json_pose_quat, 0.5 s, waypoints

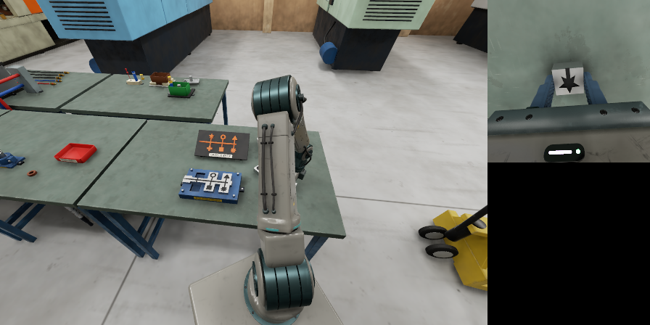R 401 -305 30, 0 -1 -100, 54 -84 1, 44. Base. Camera -2 117 735, 64 -28 -72, -40 -92 0
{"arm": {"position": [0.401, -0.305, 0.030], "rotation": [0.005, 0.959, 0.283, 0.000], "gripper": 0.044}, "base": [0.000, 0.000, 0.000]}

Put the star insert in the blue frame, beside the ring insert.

{"arm": {"position": [0.432, -0.252, 0.111], "rotation": [0.005, 0.911, 0.412, 0.001], "gripper": 0.034}}
